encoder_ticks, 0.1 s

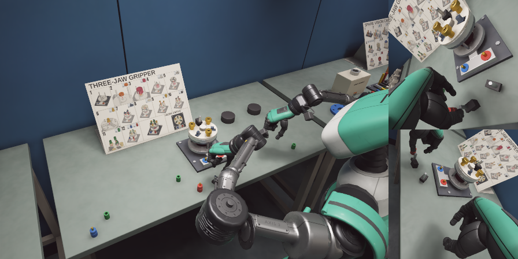R joints 77 72 -44 139 80 -79 34, 422 -158 112, 0 0 -100, 87 50 0, 14, tips 15 27 124, 15 68 125, 6 43 74, -10 40 66, -22 39 60. L joints 126 44 -103 124 66 -83 73, 497 100 83, 2 19 -98, -99 10 0, 16, tips 15 -24 124, 15 -68 125, 7 -43 74, -10 -40 66, -22 -39 59. Torso joints 163. Base. Camera 107 734 840, 49 -61 -62, -77 -64 2
2924,2863,1549,3627,2953,1151,2438,14,15,27,124,15,68,125,6,43,74,-10,40,66,-22,39,60,3482,2546,881,3459,2804,1108,2875,16,15,-24,124,15,-68,125,7,-43,74,-10,-40,66,-22,-39,59,163,0,0,2048

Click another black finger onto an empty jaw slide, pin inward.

2925,2862,1548,3626,2954,1150,2436,14,15,26,124,15,67,125,6,43,74,-10,40,65,-21,39,59,3474,2532,874,3450,2796,1090,2900,17,15,-25,124,15,-70,125,7,-43,75,-11,-40,66,-21,-39,59,163,0,0,2048
